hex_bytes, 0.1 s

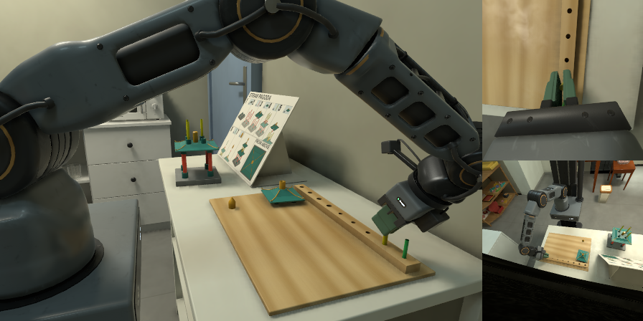R 263 253 492, -28 80 52, 88 -1 48, 7. Base. Camera 320, 0 27 96, 100 0 0

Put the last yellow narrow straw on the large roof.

84A8007B5800800800FFF800800800
